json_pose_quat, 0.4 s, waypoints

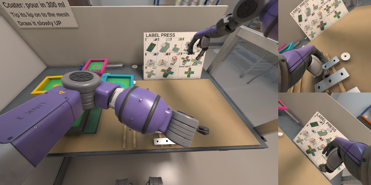R 618 -304 229, 0 0 -100, 97 25 0, 39, tips 15 20 124, 24 73 125, 6 74 125, -10 40 66. L 360 -126 33, 0 0 -100, -100 1 0, 18, tips 15 -30 124, 23 -64 125, 6 -63 125, -10 -41 60. Base. Head -3 50. Camera 177 -3 464, 65 -3 -76, -4 -100 0
{"right": {"position": [0.618, -0.304, 0.229], "rotation": [0.001, -0.611, -0.792, 0.000], "gripper": 0.039, "thumb": [0.015, 0.020, 0.124], "index": [0.024, 0.073, 0.125], "middle": [0.006, 0.074, 0.125], "ring": [-0.010, 0.040, 0.066]}, "left": {"position": [0.360, -0.126, 0.033], "rotation": [0.001, 0.703, -0.711, -0.001], "gripper": 0.018, "thumb": [0.015, -0.030, 0.124], "index": [0.023, -0.064, 0.125], "middle": [0.006, -0.063, 0.125], "ring": [-0.010, -0.041, 0.060]}, "base": [0.000, 0.000, 0.000], "head": [-0.044, 0.868]}

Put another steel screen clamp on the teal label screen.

{"right": {"position": [0.618, -0.304, 0.228], "thumb": [0.015, 0.019, 0.124], "middle": [0.006, 0.073, 0.125], "ring": [-0.010, 0.040, 0.065]}, "left": {"position": [0.361, -0.124, 0.045], "rotation": [0.001, 0.693, -0.721, -0.001], "gripper": 0.004, "thumb": [0.018, -0.059, 0.112], "index": [0.021, -0.050, 0.120], "middle": [0.005, -0.048, 0.119], "ring": [-0.010, -0.042, 0.057]}, "head": [-0.061, 0.866]}
